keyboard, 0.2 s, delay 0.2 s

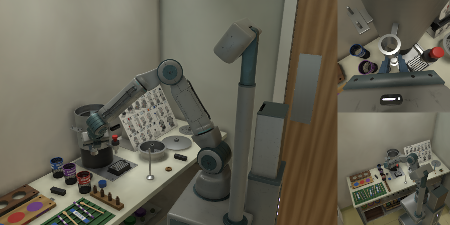R -346 688 1295, -26 76 59, 91 0 41, 23. Base. Camera 842, 0 38 93, 100 1 0

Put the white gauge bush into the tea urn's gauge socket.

> f2 x10
